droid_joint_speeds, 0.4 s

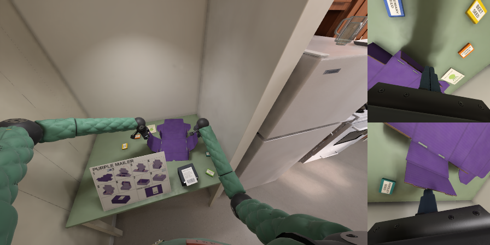R joints 20 8 -15 92 8 -91 67, 835 -189 139, 32 -1 -95, 75 61 25, 0. L joints 77 41 -109 88 68 -54 1, 849 253 137, 22 -1 -98, 81 55 18, 0. Torso joints 927. Base. Head -5 41. Camera 151 -4 913, 74 -6 -67, -8 -100 0

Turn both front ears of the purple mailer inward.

[-0.19, 0.20, -0.20, 0.32, 0.03, 0.16, -0.39, 1.00, -0.03, 0.09, 0.06, 0.13, 0.10, -0.17, 0.66, 0.95, 0.003, 0.000, 0.000, 0.000, 0.00, 0.00]
